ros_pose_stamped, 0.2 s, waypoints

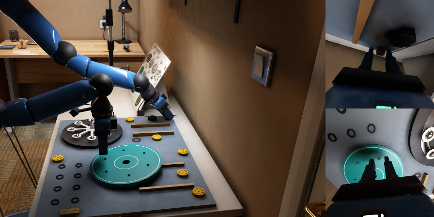R 456 -150 850, 0 1 -100, -1 100 1, 28. L 743 178 815, 59 25 -77, -40 92 -1, 36. Base. Camera 474 -1076 1388, 18 90 -39, 98 -18 4
right_pose: {position: {x: 0.4564, y: -0.1496, z: 0.8499}, orientation: {x: 0.003, y: -1.000, z: -0.005, w: 0.002}}
right_gripper: {position: 0.0281}
left_pose: {position: {x: 0.7428, y: 0.1776, z: 0.8153}, orientation: {x: -0.191, y: 0.920, z: 0.066, w: 0.336}}
left_gripper: {position: 0.0363}
base: {forward: 0.0000, left: 0.0000, turn_left: 0.000}

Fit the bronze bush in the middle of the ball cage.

right_pose: {position: {x: 0.4599, y: -0.1587, z: 0.8488}, orientation: {x: 0.009, y: -1.000, z: 0.001, w: -0.001}}
left_pose: {position: {x: 0.7428, y: 0.1779, z: 0.8153}, orientation: {x: -0.185, y: 0.921, z: 0.069, w: 0.336}}
base: {forward: 0.0002, left: 0.0004, turn_left: 0.000}
